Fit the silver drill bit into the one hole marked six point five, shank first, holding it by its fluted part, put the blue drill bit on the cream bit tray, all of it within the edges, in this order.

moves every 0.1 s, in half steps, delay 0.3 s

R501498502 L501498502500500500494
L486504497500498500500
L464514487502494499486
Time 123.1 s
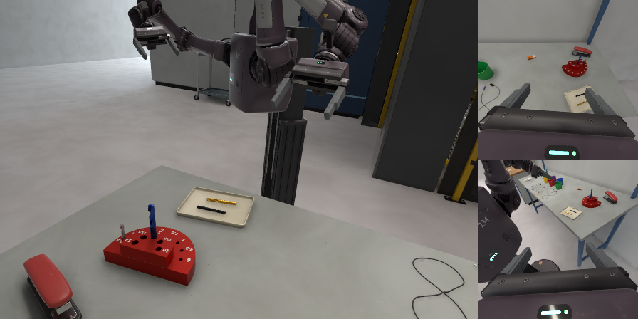C525 R432528522553553433418511444110e431519632 L531538396451559435420500561110e515458474

R502500500 L442522478505490497500
L425528471505488497477
L414530471505486497500
L414532471507486498491e413542526
L417532469506486499500e421546530
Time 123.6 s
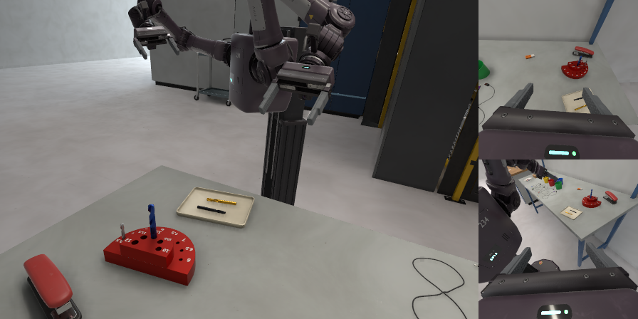C525 R432528522553553433418511444110e431519632 L519543391456561434417500555087e501462475

L417530469504486499491e422552532
L415530469505486497500e426556535
L413530469505486497492
L413530469505486497500
L415530469505488497491
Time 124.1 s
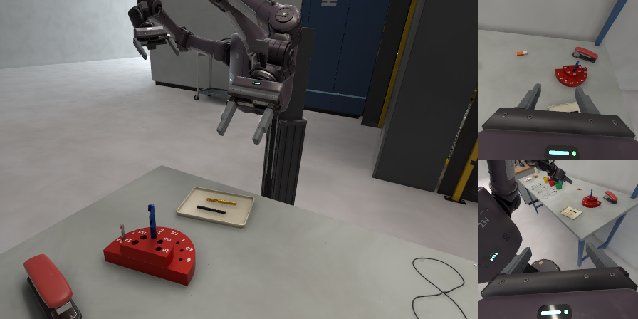C525 R432527522553553433418511444110e431520632 L498551383465566433411499545069e484472481

L415530469507488498500
L415530469507486498491e471540507
L415530469505486497500e477536501
L415530469504486499493
L419532468504486499500
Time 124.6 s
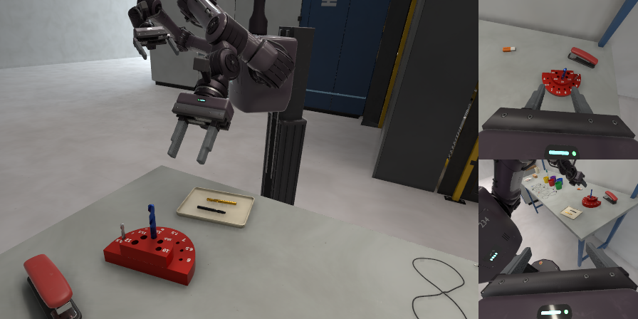C525 R432528522553553433418511444110e431519632 L473560374476571434406499534045e469486487

L428536466505488497500
L449540465502492499500
L475542467
L493530478
L500510492
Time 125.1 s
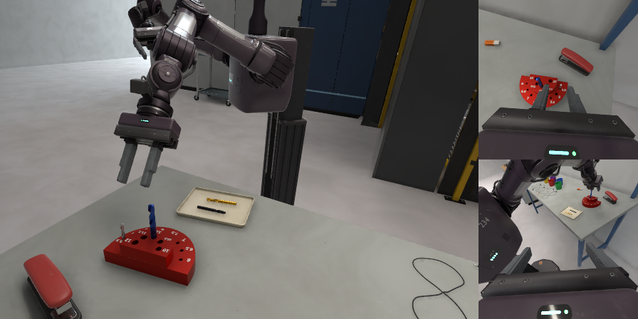C525 R432528522553553433418511444110e431520632 L450571364486575435402500521036e463497482

hold
L502498500
L502498500
hold
hold
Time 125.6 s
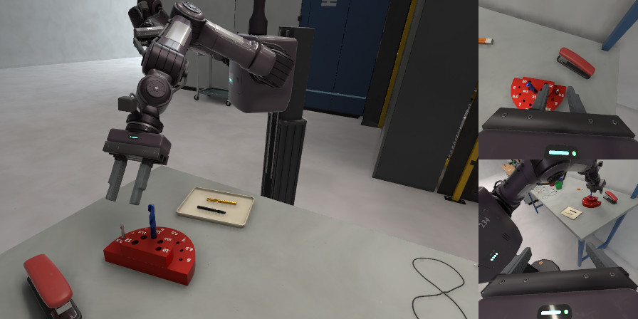C525 R432527522553553433418511443110e431520632 L449575361486574435402500521036e462500478

hold
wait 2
L503498503
hold
hold
L502500500
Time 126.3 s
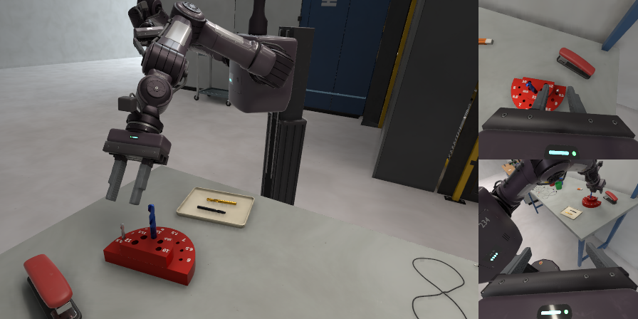C525 R432528522553553433418511443110e431520632 L449575361486574435402500521036e462500478

L501520494
L499542487502500500493
L499546485
L498538489500500500484
L500532492
L499528494e498516481
